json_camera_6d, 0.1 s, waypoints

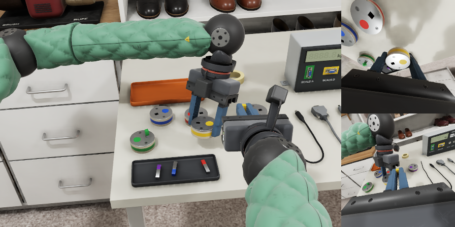R 144 -6 713, -2 -41 91, 100 -4 0, 7. L 78 27 844, -16 92 36, 72 36 -60, 59. Camera 585, -5 -81 -59
{"right": {"position": [0.144, -0.006, 0.713], "rotation": [-0.033, -0.914, -0.405, 0.999, -0.036, 0.001], "gripper": 0.007}, "left": {"position": [0.078, 0.027, 0.844], "rotation": [0.679, -0.161, 0.716, 0.717, 0.357, -0.599], "gripper": 0.059}}

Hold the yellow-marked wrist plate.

{"right": {"position": [0.102, 0.013, 0.696], "rotation": [-0.022, -0.914, -0.405, 1.000, -0.029, 0.010], "gripper": 0.000}, "left": {"position": [0.091, 0.040, 0.787], "rotation": [0.528, -0.106, 0.843, 0.840, 0.212, -0.499], "gripper": 0.049}}
